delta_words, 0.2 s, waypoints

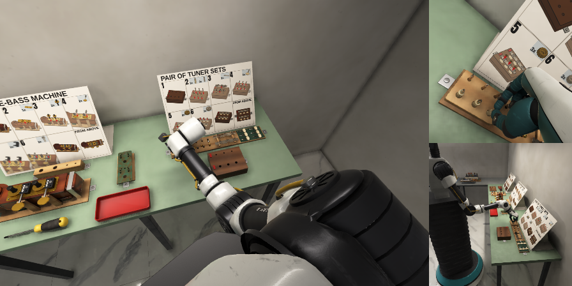R -114 695 545, 0 100 0, -26 0 96, 0, tips 16 38 121, 17 52 122, 6 44 72, -10 40 64, -21 39 58. Base. Head -38 52. Camera 747, 0 78 62, 100 0 0

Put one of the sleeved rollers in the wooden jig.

R down 6 near 1 tipaway 0 open 9t499493503i498513504m499500502r500500502l500500502 B500500500
